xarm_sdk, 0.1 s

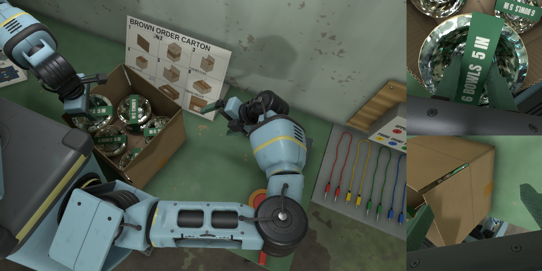R 397 -333 255, -9 64 -76, -1 -76 -65, 110. L 259 29 282, 4 -6 -100, -87 -50 0, 31. Base. Camera 13 -460 1054, 37 17 -91, 41 -91 0
right.set_servo_cartesian([397.0, -333.1, 254.8, -139.6, 4.3, 2.7])
right.set_gripper_position(850)
left.set_servo_cartesian([258.7, 28.6, 282.4, -179.7, -3.9, -60.3])
left.set_gripper_position(240)
base.move(0.0, 0.0, 0.0)

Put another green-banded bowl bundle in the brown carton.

right.set_servo_cartesian([397.4, -332.8, 255.4, -139.6, 4.2, 2.8])
left.set_servo_cartesian([259.6, 29.1, 219.3, -179.6, -4.1, -60.3])
left.set_gripper_position(201)
base.move(-0.1, 0.0, 0.0)
